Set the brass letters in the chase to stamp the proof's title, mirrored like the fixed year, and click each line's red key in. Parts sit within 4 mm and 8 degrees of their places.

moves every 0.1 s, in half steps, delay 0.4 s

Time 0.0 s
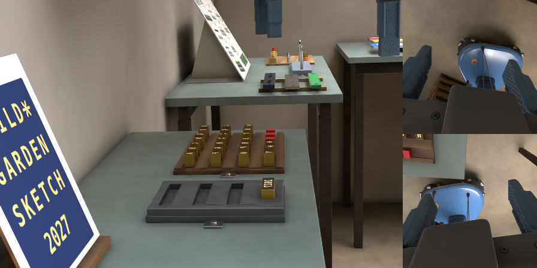C512 R532522597500600500486500599094e610480602 L564522470500600500487500599094e638487488

hold
B501501500
B503503500
L500500500 B506507500
B510510500
R498500496 B513513500
B516516500
B518519500
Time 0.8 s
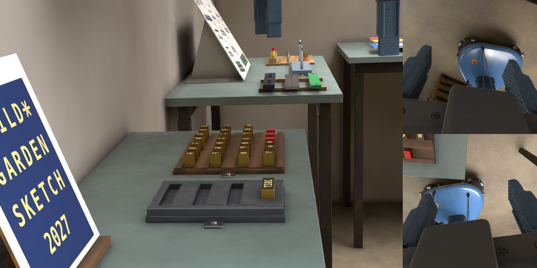C512 R531522596500600500486500599094e610480601 L563522469500600500487500599094e638487488

B521522500
B523524500
B525526500
B527528500
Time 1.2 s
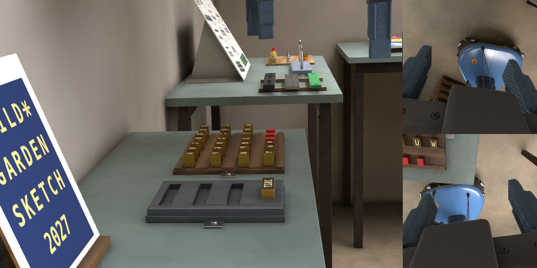C512 R526522589500600500486500599094e605480595 L558522462500600500487500599094e633487481

B529530500
B531531501
B532532501
B532533500
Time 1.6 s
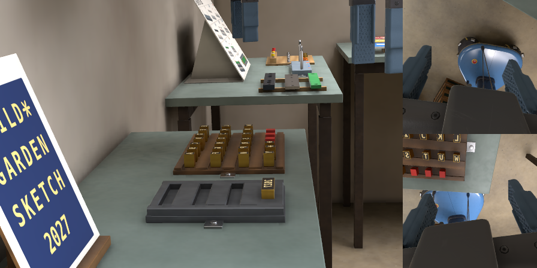C512 R517522576500600500486500599094e596480583 L549522450500600500487500599094e624487469

B533534500
B533534500
B533534500
B532533500
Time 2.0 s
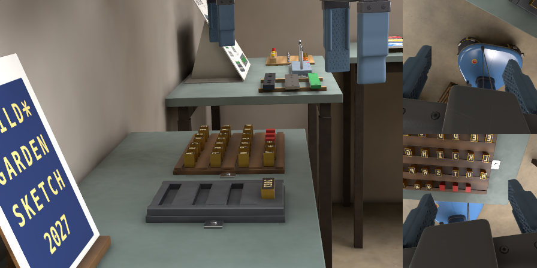C512 R505522560500600500486500599094e585480567 L537522434500600500486500599094e613487454

B532533500
B531532500
B530531500
B529529500
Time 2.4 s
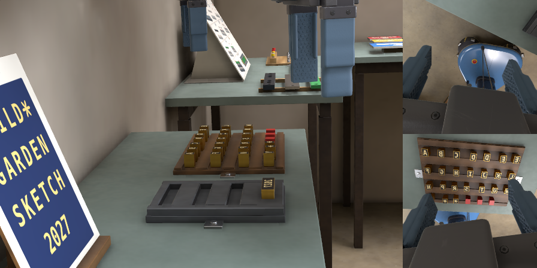C512 R492522543500600500486500599094e572480550 L525522416500600500486500599094e600487437

B527527500
B524525500
B522523501
B520521501
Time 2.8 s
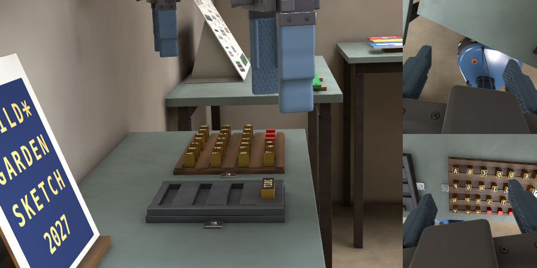C512 R480522527500600500486500599094e560480534 L513522400500600500486500599094e588487421

B517518500
B514514499
B511511500
B509509500
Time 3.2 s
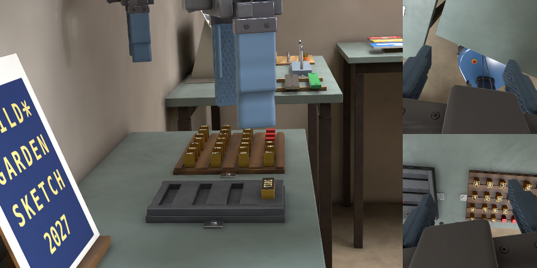C512 R471522514500600500486500599094e551480521 L504522388500600500486500599094e579487408

B505506500
hold
hold
hold
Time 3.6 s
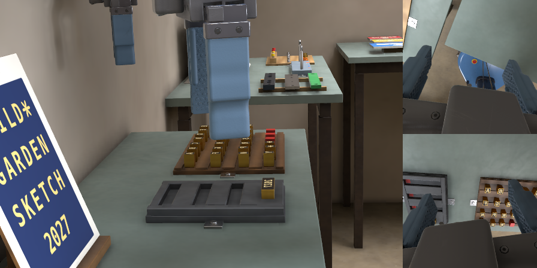C512 R466522507500600500486500599094e545480513 L499522381500600500486500599094e573487400

hold
hold
hold
R512502503500490500460
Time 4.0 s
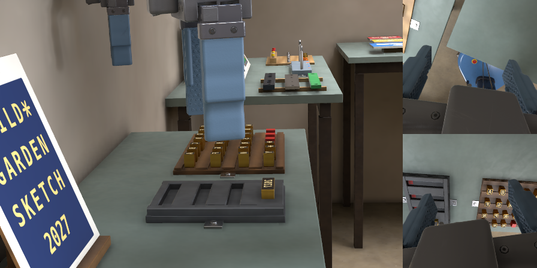C512 R466522506500600500486500599094e544480512 L498522380500600500486500599094e572487398

R528506506500480500460
R541510511500472500460
R553512516500466500460
R560516521500464500460
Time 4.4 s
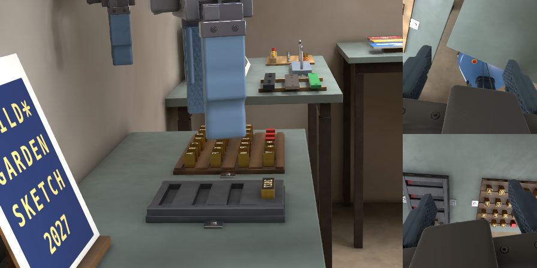C512 R466522507500600500485500599094e544480512 L498522380500600500486500599094e572487398

R564520521500464500467
R567522520500464500500
R567522518500464498500
R567524518500464498500
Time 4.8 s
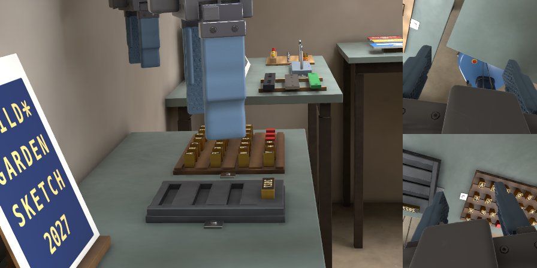C512 R476525510500600500463500593055e552485513 L498522380500600500486500599094e572487398

R565526519500464500500
R565528519500464500500
R565530519500464500500
R561534519500464500500
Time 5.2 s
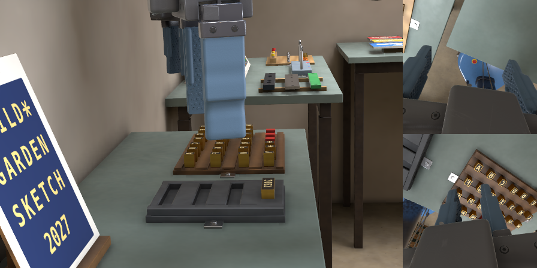C512 R491530514500600500438500579029e566492515 L498522380500600500486500599094e572487398

R559538517502464500500
R555544517502464500500
R549548514500462498500
R539550511500462500500
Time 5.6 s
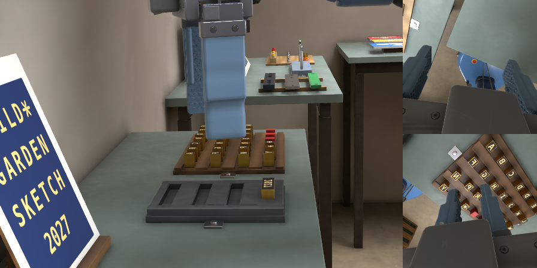C512 R505536519500600499419500559029e581496516 L498522380500600500486500599094e572487398

R529552508500466500500
R520546506500470500500
R510534503500476500500
R502516500500488500500
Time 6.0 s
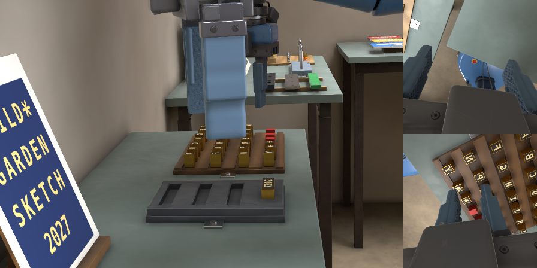C512 R516546522500600500406500533029e594497516 L498522380500600500486500599094e572487398

R500504500
hold
hold
hold
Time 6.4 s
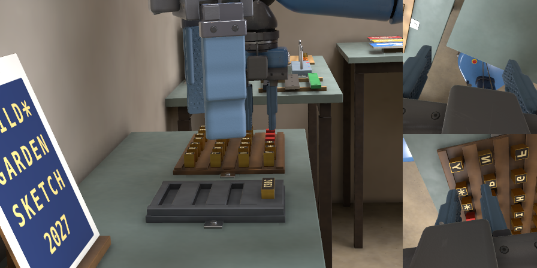C512 R520555523500600500401500513029e599497515 L498522380500600500486500599094e572487398

hold
R512508501
R522518502
R522524502
R512526501
R506526500
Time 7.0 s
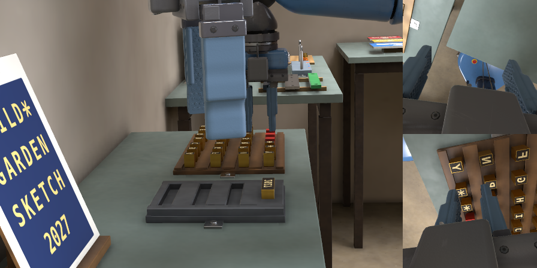C512 R520556523500600500401500513029e599497515 L498522380500600500486500599094e572487398

R502522500
R500518500
R500514500500500500472
R500508500
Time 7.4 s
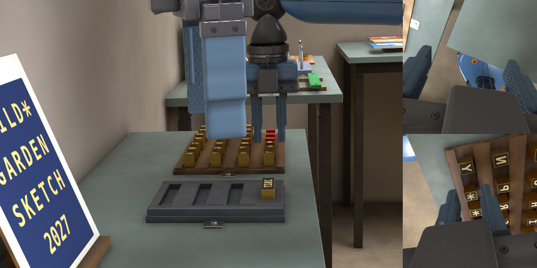C512 R524561524500600500401500513029e603497515 L498522380500600500486500599094e572487398

R500504500
hold
hold
hold
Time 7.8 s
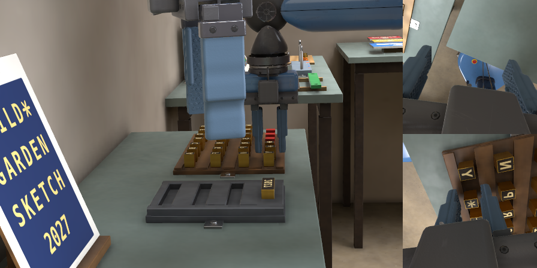C512 R524565524500600500401500513028e603497515 L498522380500600500486500599094e572487398

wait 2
R500480500
R498456498
R481444482
R463446463
R444464445
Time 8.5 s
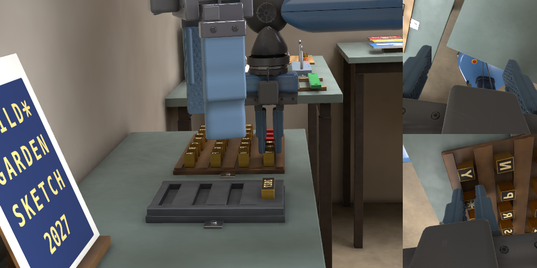C512 R524565524500600500401500513016e603497515 L498522380500600500486500599094e572487398

R429486432
R424498426
R424500424
R426498424
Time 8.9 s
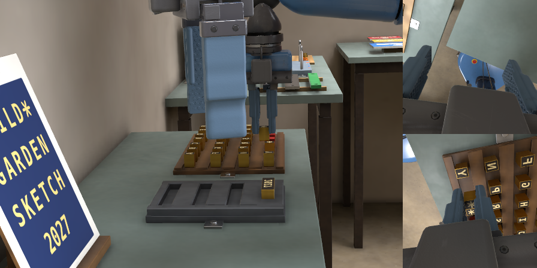C512 R520555519500600500401500513016e600498515 L498522380500600500486500599094e572487398

R428498426
R429500430
R437504439
R452510452
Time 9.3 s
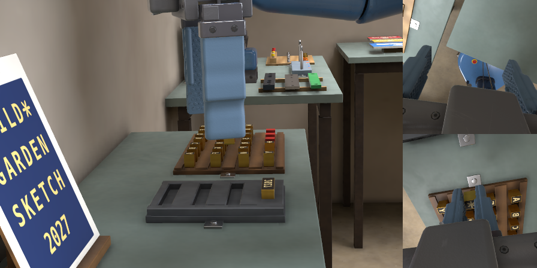C512 R504553503501600500401501513016e583496513 L498522380500600500486500599094e572487398

R469514467
R485508485
R496500498
hold
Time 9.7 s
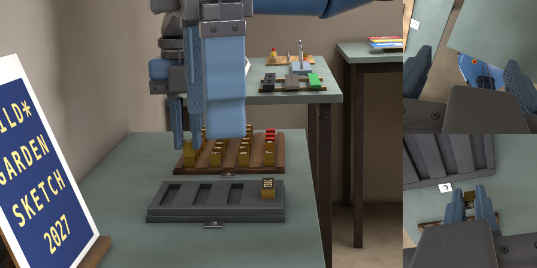C512 R488554488501600500401501513016e566491507 L498522380500600500486500599094e572487398

hold
hold
R500500500
R500506500
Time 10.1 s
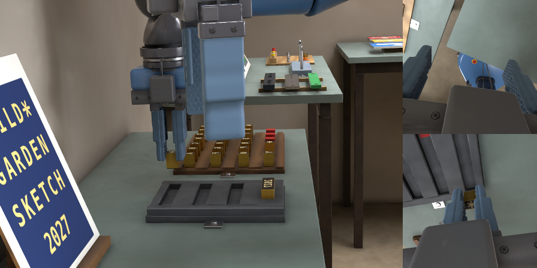C512 R484556483500600500401500513016e561489505 L498522380500600500486500599094e572487398

R502518500
R502524500
R500526500500500502500
R500524500
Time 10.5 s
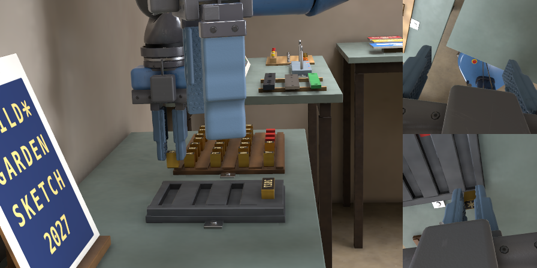C512 R484556483500600500401500513016e561489505 L498522380500600500486500599094e572487398

R502520500
R500516500
R500512502
R500506502500500500512
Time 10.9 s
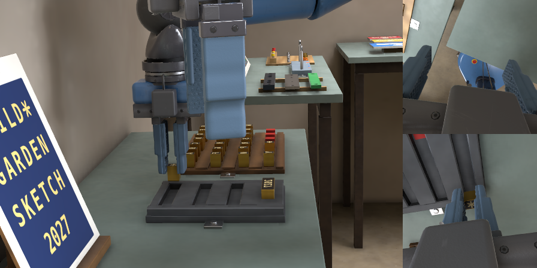C512 R484561483500600500401500513016e560489505 L498522380500600500486500599094e572487398

hold
hold
hold
R500500500
